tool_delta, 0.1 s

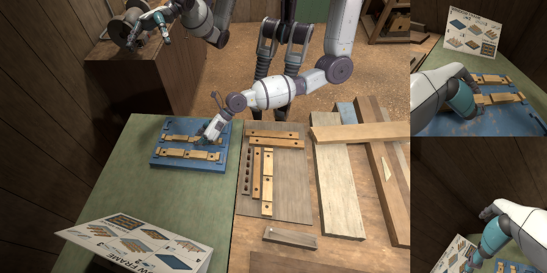R -263 409 756, -3 33 -95, -100 1 3, 119, tips 21 -14 152, 30 130 154, 6 130 154. L -152 837 624, -72 68 14, 17 -2 98, 15, tips 21 -32 153, 23 -80 155, 9 -56 78. Camera 892, -11 79 60, 99 13 0

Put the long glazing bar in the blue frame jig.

R500500500t500500500i500500500m500500500 L500500500500500500509t500506500i499492500m500502504
